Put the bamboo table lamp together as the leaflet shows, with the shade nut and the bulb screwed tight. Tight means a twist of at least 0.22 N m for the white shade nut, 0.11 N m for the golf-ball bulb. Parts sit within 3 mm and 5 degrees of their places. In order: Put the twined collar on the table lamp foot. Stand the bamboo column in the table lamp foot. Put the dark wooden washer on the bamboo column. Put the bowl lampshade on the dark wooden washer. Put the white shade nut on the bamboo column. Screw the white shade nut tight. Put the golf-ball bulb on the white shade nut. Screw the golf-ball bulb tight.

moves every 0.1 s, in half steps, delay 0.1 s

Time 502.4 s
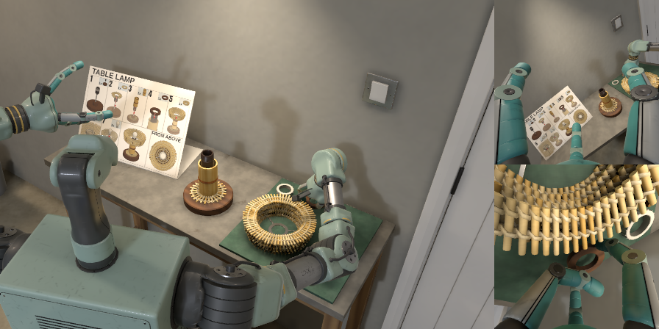C538 R558746523501594534503466594059t500528603i538519648m462518649e552709435 L409643494576507565565500424142t500582647i571459647m429459647e309682450

R405356506
R385366508
R368382510
R355396511
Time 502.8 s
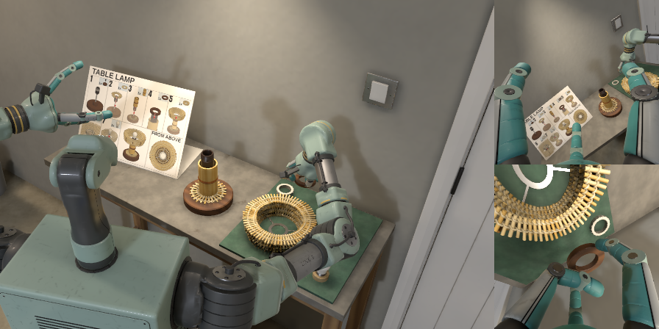C538 R546726524501594534503466594059t500528603i538519648m462518649e552700440 L409642494576507565565500424142t500582647i571459647m429459647e309682450

R345412512e445442561
R338424513e433446564
R332438512e421450567
R328448514e412454564
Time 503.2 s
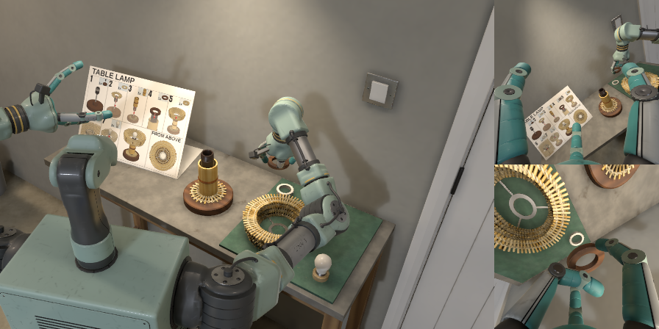C538 R524711526502594534503466594059t500528603i538519648m462518649e545690449 L408643494576507565565500424142t500582647i571459647m429459647e309682450

R325458513e402460562
R327466515
R332476515
R345484514
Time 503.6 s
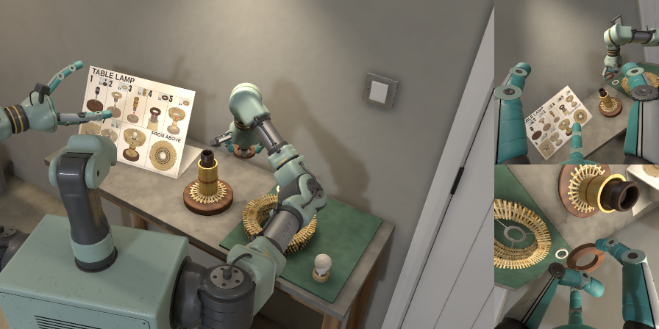C538 R498705529502594534503466594059t500528603i538519648m462518649e532683458 L408643494576507565565500424142t500582647i571459647m429459647e309682450

R375492511
R409496507e425494525
R449498503501500501500
hold
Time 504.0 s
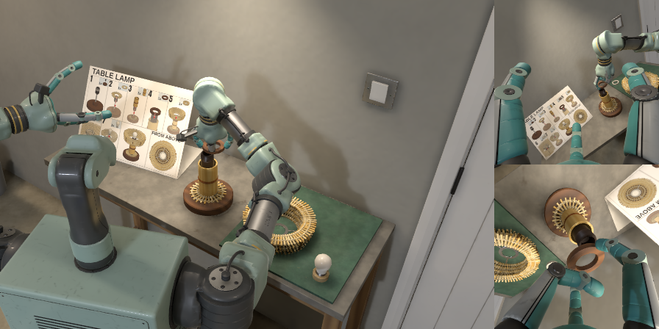C538 R477703532502594534503466594059t500528603i538519648m462518649e518679464 L408643494576507565565500424142t500582647i571459647m429459647e309682450

R493498498
hold
hold
hold
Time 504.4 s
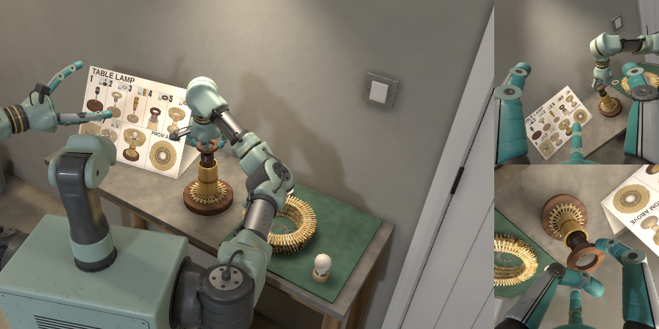C538 R474703532501594534503466594059t500528603i538519648m462518649e515680465 L408643494576507565565500424142t500582647i571459647m429459647e309682450

hold
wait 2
R503498494
hold
hold
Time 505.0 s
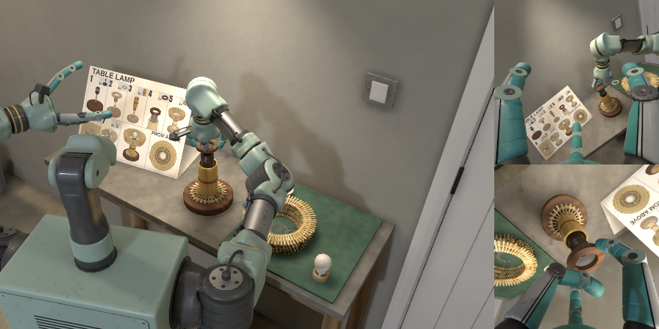C538 R473703532501594534503466594059t500528603i538519648m462518649e515680465 L408643494576507565565500424142t500582647i571459647m429459647e309682450

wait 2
R501508499501500499500
R500520500503500500500
R500530500
R500534500503500500500
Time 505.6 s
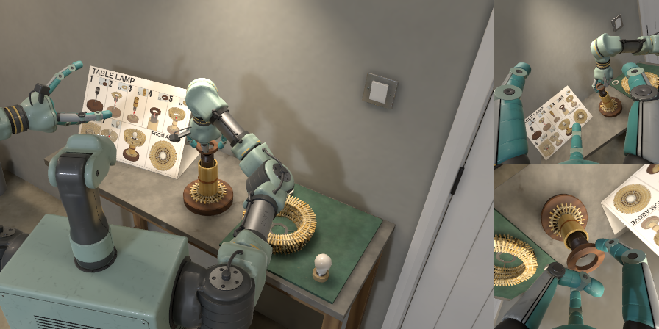C538 R474705532501594535503465594059t500528603i538519648m462518649e515681465 L408643494576507565565500424142t500582647i571459647m429459647e309682450

R501534499
R501534499
R500532497
R500530497
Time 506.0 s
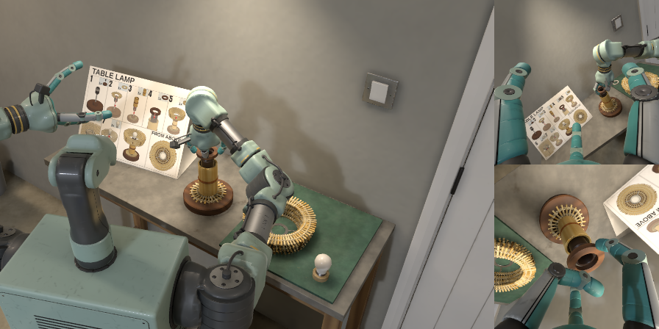C538 R473710532501593535503464593059t500528603i538519648m462518649e515685464 L408643494576507565565500424142t500582647i571459647m429459647e309682450

R502530496
R502528496
R502528496
R502524496
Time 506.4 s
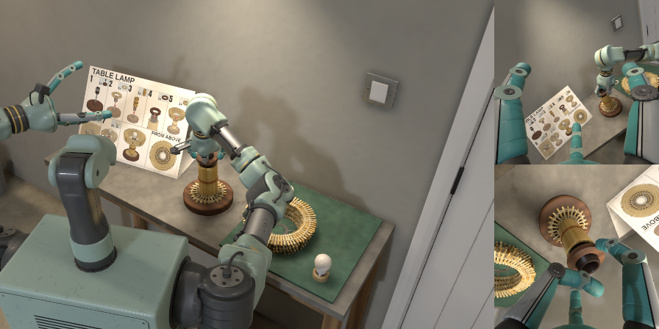C538 R473715533502593536503464593059t500528603i538519648m462518649e516689464 L408643494576507565565500424142t500582647i571459647m429459647e309682450

R503518497
hold
hold
R502498496
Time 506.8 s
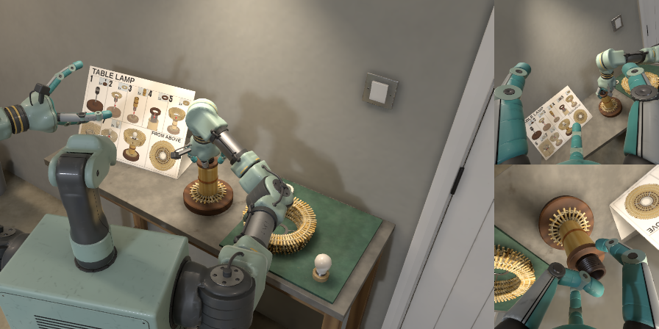C538 R473719533501593536503464593059t500528603i538519648m462518649e516691463 L408643494576507565565500424142t500582647i571459647m429459647e309682450

hold
hold
Ri510506500m490506500
Ri515509500m485509500
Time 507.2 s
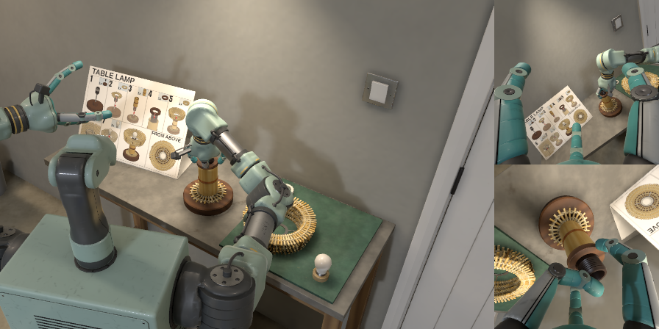C538 R473719533501593536503464593060t500528603i538519648m462518649e516691463 L408643494576507565565500424142t500582647i571459647m429459647e309682450

Ri516509500m484509500
Ri510506499m490507499
Ri500502498m499502498
Ri496500499m503500499
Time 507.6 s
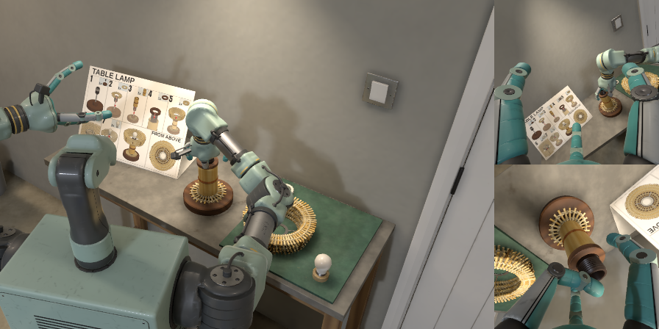C538 R473719532501593536503464593083t500528603i553528648m447528649e516691463 L408643494576507565565500424142t500582647i571459647m429459647e309682450

Ri496500499m504500499
Rt500500499
Rt500500498m502500499
Rt500500499i499500500
hold
Rt500500501
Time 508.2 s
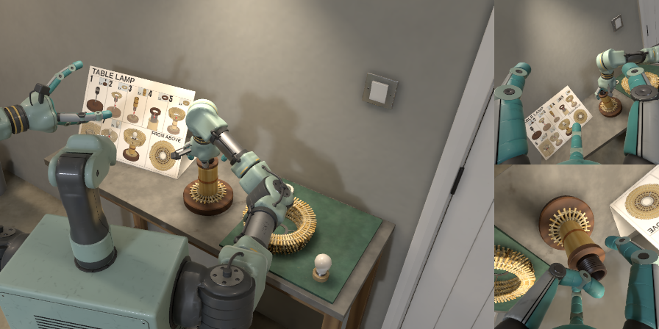C538 R473719532501593536503464593078t500528601i549528647m452528647e516691463 L408643494576507565565500424142t500582647i571459647m429459647e309682450

Rt500500501
hold
R502496496
R501490486
R500480473
R501464450e524482497
R502450434e536470495
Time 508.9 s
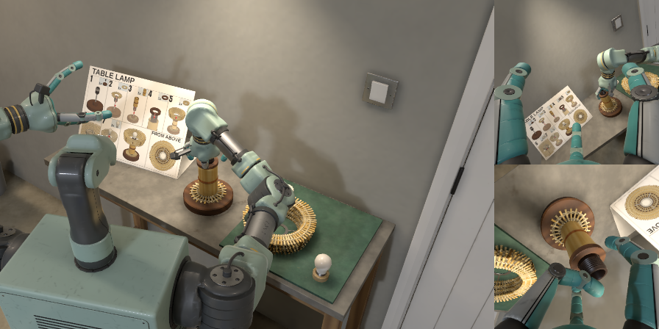C538 R473718531501593536503464593078t500528602i549528647m452528647e517691463 L408643494576507565565500424142t500582647i571459647m429459647e309682450

R500450432e537466493
R501458442e530470494
R500472462e519476497
R501484477e507488499
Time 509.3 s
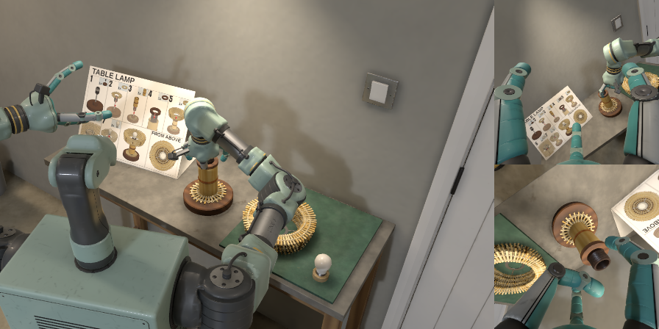C538 R473711522501593536503464593078t500528602i549528647m452528647e522687462 L408642493576507565565500424142t500582647i571459647m429459647e309682450

hold
hold
hold
hold
R507496480500496500500t500475529i486492499m513492500
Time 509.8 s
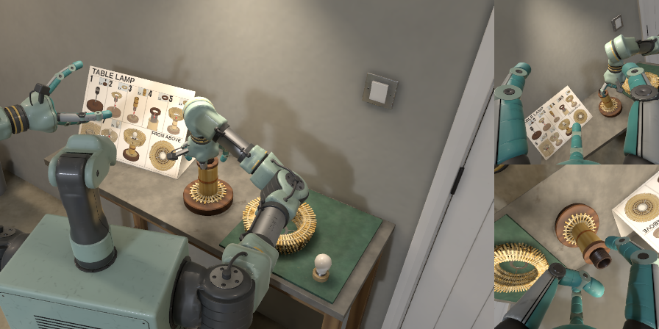C538 R473710520501593536503464593078t500528602i549528647m452528647e524685461 L408643494576507565565500424142t500582647i571459647m429459647e309682450

R513494464500490497500t500437544i493496500m506497500
R532494441502466490500t500430536i499499500m501499500
R552496423502440482500t500449515m497502500e568520465
R570502417504414472500t500476502
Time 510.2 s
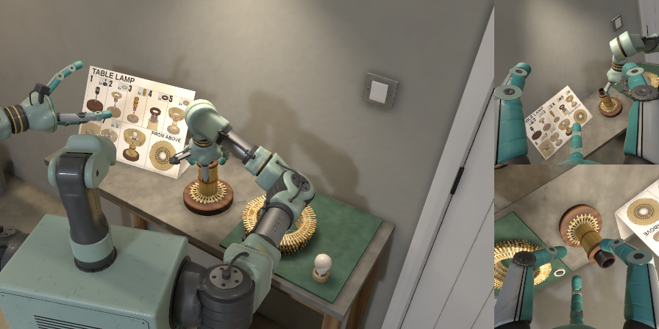C538 R475709515501593536494464593073t500465646i542525647m457524647e527684460 L408643494576507565565500424142t500582647i571459647m429459647e309682450

R580508419504396466500e585540444
R583512427505386461500
R581512434506382459500t500498500e578542437
R579514441508380458500e571542435
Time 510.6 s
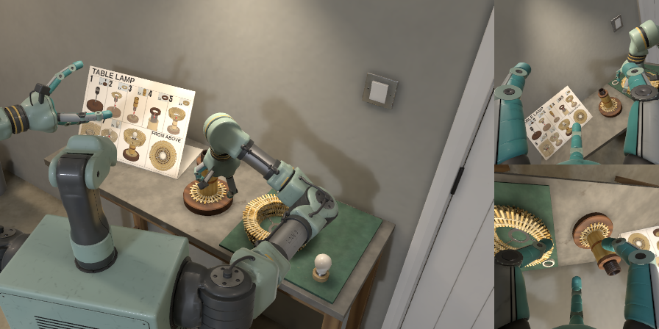C538 R487711504497592538444467576085t500451647i544525647m456525647e540689452 L408643494576507565565500424142t500582647i571459647m429459647e309682450

R576514447508380458500e562548435
R576514450509378457500e558546433
R573516452510378455500
R574516454513378455500e550546430
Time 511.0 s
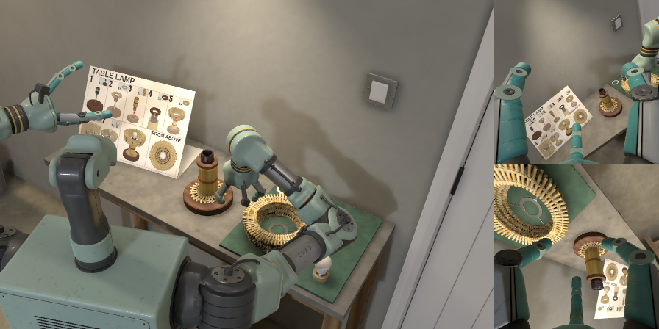C538 R498713496493592539405482526086t500450647i544525647m456525647e551696443 L408643494576507565565500424142t500582647i571459647m429459647e309682450

R573516455513380455500e541550432
R573516458515380454500e537550431
R573518458516380455500e533550429
R574520459518380454500
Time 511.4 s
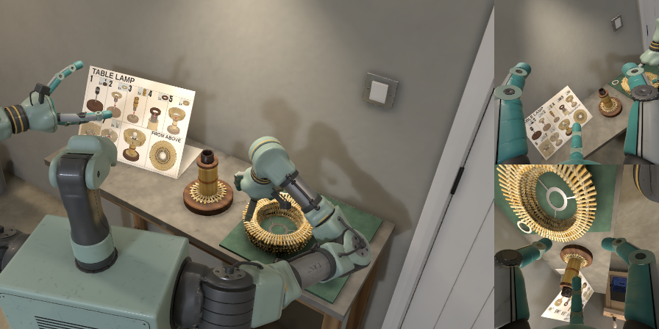C538 R507716491489591540404501472086t500449647i544525647m456525647e558703432 L408643494576507565565500424142t500582647i571459647m429459647e309682450

R577520460519380456500e527550423
R578522458520382454500
R581522458522382453500
R585526457525382453500
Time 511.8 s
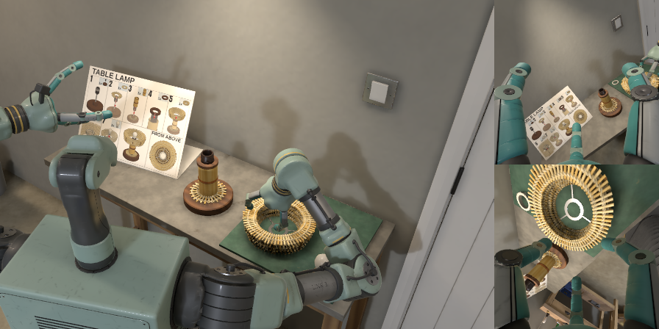C538 R519719484485590541447527420086t500449647i544525647m456525647e562710421 L408643494576507565565500424142t500582647i571459647m429459647e309682450

R590530456525382453500e489574434
R591536457523388457500e489570432
R590540459522400461500e493556430
R575542467517422468500e499540436
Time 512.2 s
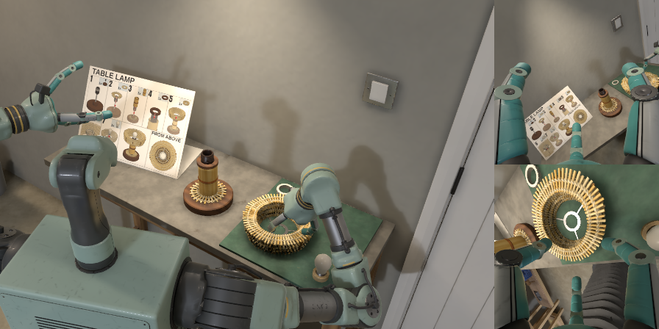C538 R532724478480589542508544410086t500449647i544525647m456525647e562721410 L409643493576507565565500424142t500582647i571459647m429459647e309682450

R558538474514446477500e498528448
R536526483
R519514491505484493500
hold
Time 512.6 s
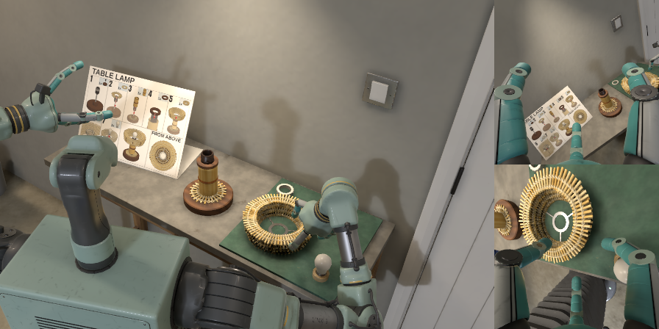C538 R541729475479588542538547420086t500449647i544525647m456525647e562726401 L409642493576507565565500424142t500582647i571459647m429459647e309682450

hold
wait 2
R496510501e496506501
R493526507e489516499
R488554516
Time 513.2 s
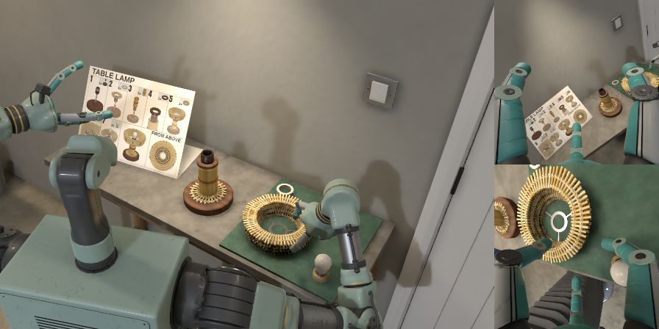C538 R542730475478588542540547421086t500449647i544525647m456525647e562727400 L409643494576507565565500424142t500582647i571459647m429459647e309682450

R483574526
R482584530
R482578530
R485562525
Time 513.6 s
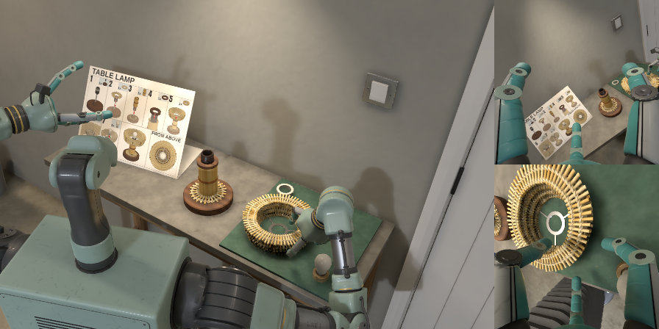C538 R540738477478588542540547421086t500449647i544525647m456525647e556734401 L409643493576507565565500424142t500582647i571459647m429459647e309682450

R489546518
hold
R496514504
Re485508508
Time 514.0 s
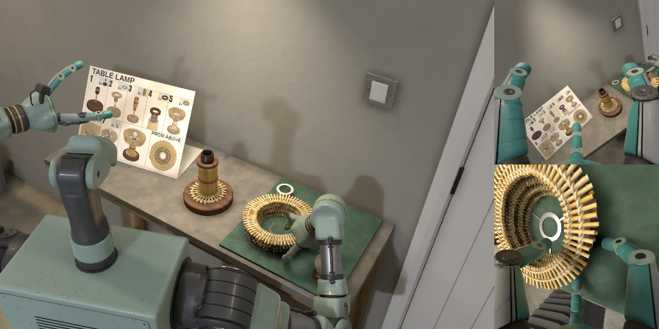C538 R538748481478588542540547421086t500449647i544525647m456525647e548740402 L408643494576507565565500424142t500582647i571459647m429459647e309682450

hold
hold
hold
Rt500504500i497498500m504498500
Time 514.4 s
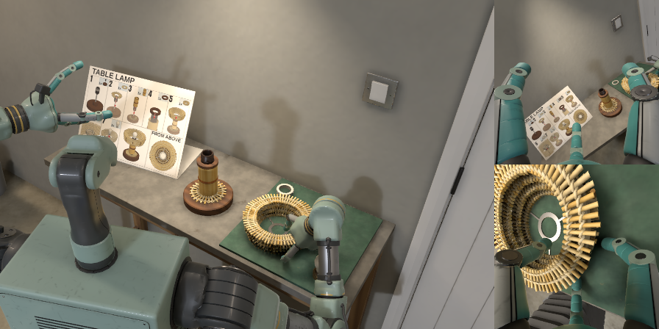C538 R537749482478588542540547421086t500449647i544525647m456525647e546741403 L409643494576507565565500424142t500582647i571459647m429459647e309682450

Rt500505500i496498500
Rt500505500i496498500m504497500
Rt500505500i496498500m504497500
Rt500505500i496498500m504497500
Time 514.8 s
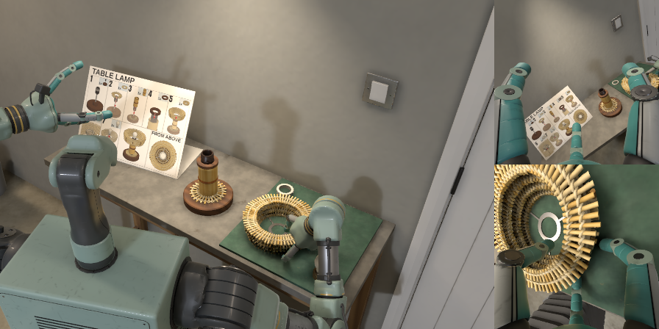C538 R537749482478588542540547421078t500454647i541524647m460523647e546741403 L409643494576507565565500424142t500582647i571459647m429459647e309682450

Rt500505500i496497500m505498500
Rt500505500i495497500m505498500
Rt500505500i495497500m505498500
Rt500505500i495497500m504497500
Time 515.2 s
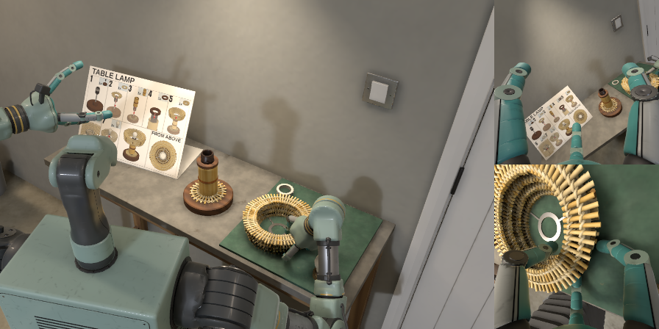C538 R537749482478588542540547421066t500460647i537521647m465521647e546741403 L408643494576507565565500424142t500582647i571459647m429459647e309682450

Rt500505500i495497500m505497500
Rt500505500i495497500m505497500
Rt500505500i499500500m505497500
Rt500505500m500500499
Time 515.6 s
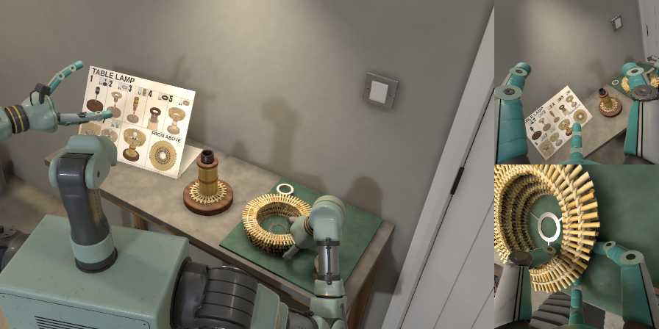C538 R537749482478588542540547421055t500466647i532518647m469518647e546741403 L409643494576507565565500424142t500582647i571459647m429459647e309682450

Rt500506498i492495497m507496497
R501498499t500511496i484490494m515491494
Rt500516494i479487492m520487492
Rt500516494i482488493m517487493
Rt500517493i487488494m511487495
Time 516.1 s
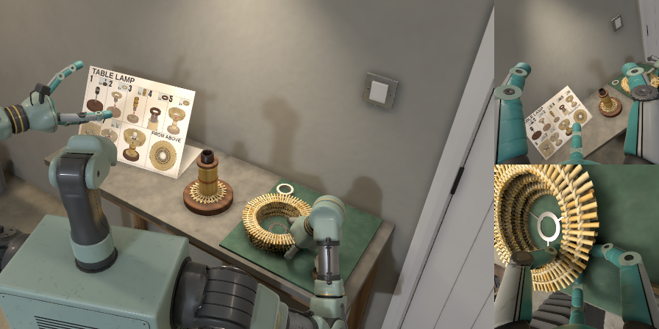C538 R537749482479588542540547421047t500468647i527517646m475517645e546741403 L408643494576507565565500424142t500582647i571459647m429459647e309682450

Rt500516494i490486495m506488496
Ri495487496m505486496
Ri496486496m504486496
hold
Ri497485497m503485497
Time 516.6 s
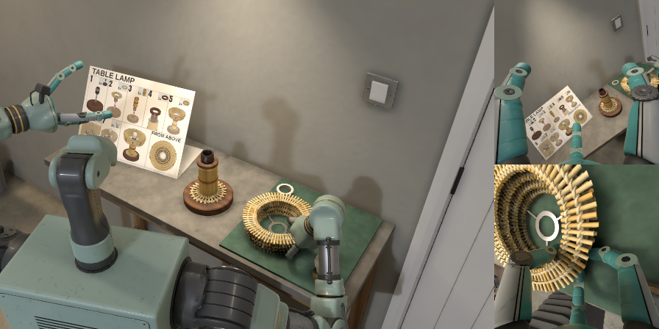C538 R538749482479589541540546421040t500467647i520517644m481516644e547741403 L409643494576507565565500424142t500582647i571459647m429459647e309682450

hold
Rt500518494i498485497m501485497
R499496499
Ri499486497m500485497
hold
Rt500519493i501485497m499485497
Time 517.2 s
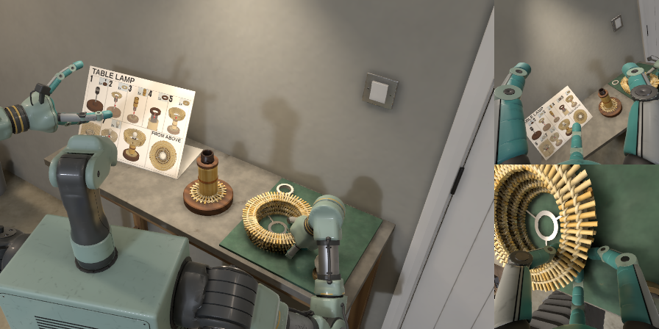C538 R537749482479589541540546421040t500466647i520516645m481515645e547741403 L409643494576507565565500424142t500582647i571459647m429459647e309682450

R500496500
hold
hold
hold
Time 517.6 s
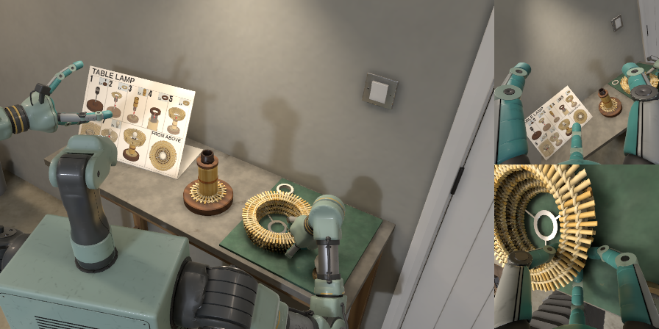C538 R537749482479589541540546421040t500466647i521515645m480514645e546741403 L409643494576507565565500424142t500582647i571459647m429459647e309682450

R497482497
R494462500
R486426505
R474394510e565420538
R458366517501502499500e572392558
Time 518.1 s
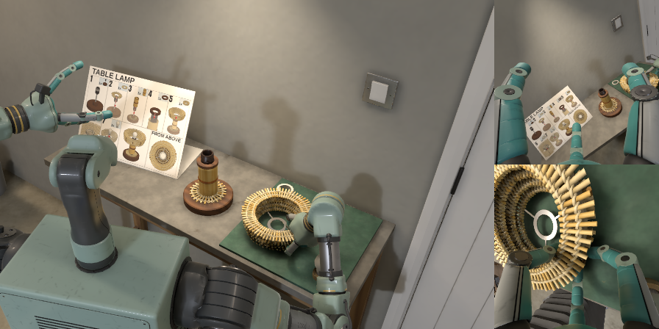C538 R537745482479589541540546421041t500466647i521514645m480514645e550738404 L409643494576507565565500424142t500582647i571459647m429459647e309682450

R444352524500502500500e565374576
R431348531e548364591
R419350539e528362602
R409358546500500500500e505364612
